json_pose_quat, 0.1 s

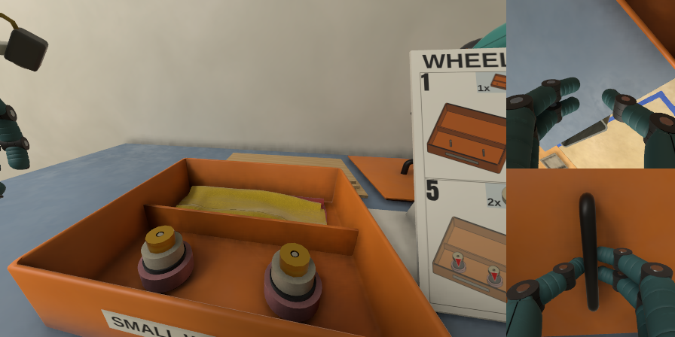R 348 -679 49, 1 0 -100, 76 -65 1, 7, tips 0 -12 144, 12 12 146, -12 12 146. L 477 96 141, 39 1 -92, -92 -1 -39, 23, tips 0 21 145, 12 -19 147, -12 -19 146. Base. Head -30 22. Camera 189 -47 215, 80 -46 -37, -50 -87 0
{"right": {"position": [0.348, -0.679, 0.049], "rotation": [0.003, 0.909, 0.416, 0.002], "gripper": 0.007, "thumb": [0.000, -0.012, 0.144], "index": [0.012, 0.012, 0.146], "middle": [-0.012, 0.012, 0.146]}, "left": {"position": [0.477, 0.096, 0.141], "rotation": [0.143, -0.697, 0.690, -0.136], "gripper": 0.023, "thumb": [0.000, 0.021, 0.145], "index": [0.012, -0.019, 0.147], "middle": [-0.012, -0.019, 0.146]}, "base": [0.000, 0.000, 0.000], "head": [-0.524, 0.383]}

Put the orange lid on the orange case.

{"right": {"position": [0.348, -0.679, 0.050], "rotation": [0.004, 0.910, 0.416, 0.003], "gripper": 0.000, "thumb": [0.000, 0.017, 0.126], "index": [0.012, -0.011, 0.134], "middle": [-0.012, -0.012, 0.134]}, "left": {"gripper": 0.022, "thumb": [0.000, 0.020, 0.145]}, "head": [-0.523, 0.385]}
